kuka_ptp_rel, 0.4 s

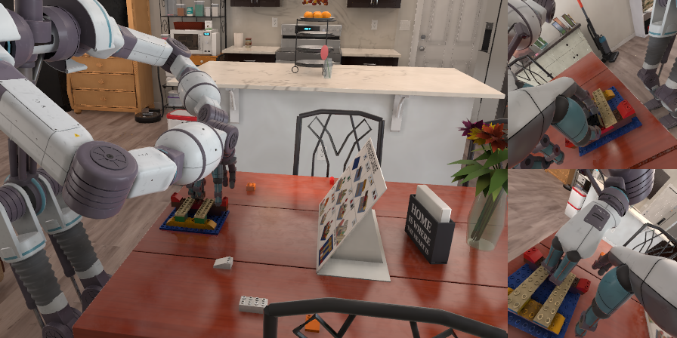R joints 72 17 -89 100 71 -51 -16, 476 228 881, 0 1 -100, -10 99 1, 119, tips 21 -14 152, 33 130 154, 9 123 154. L joints 43 76 -67 125 88 -42 -49, 382 247 861, -1 0 -100, -11 99 0, 26, tips 22 -34 153, 34 -80 155, 10 -80 154. Torso joints 551. Base. Camera 905 -961 1452, -25 90 -36, 96 27 1

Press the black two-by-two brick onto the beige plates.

R: PTP_REL {A1 0.06, A2 0.92, A3 0.22, A4 0.16, A5 0.75, A6 0.06, A7 -1.01}
R: GRIP(113.2)
R: SET_thumb({thumb_x -0.1, thumb_y 4.8, thumb_z 1.6})
R: SET_index({index_x -0.1, index_y -8.0, index_z 0.6})
R: SET_middle({middle_x -0.2, middle_y -7.6, middle_z 0.7})
L: PTP_REL {A1 -0.23, A2 -0.01, A3 -0.12, A4 0.07, A5 -0.76, A6 0.44, A7 0.48}
L: GRIP(10.6)
